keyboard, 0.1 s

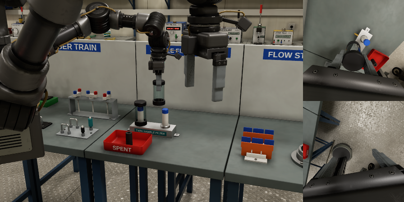R 107 191 676, 0 100 0, 36 0 -93, 110. L 27 383 1391, 0 100 0, -7 0 -100, 53. Base. Camera 591, 0 31 95, 100 2 0

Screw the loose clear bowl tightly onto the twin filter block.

L> d5 r3 s11 q12 x12
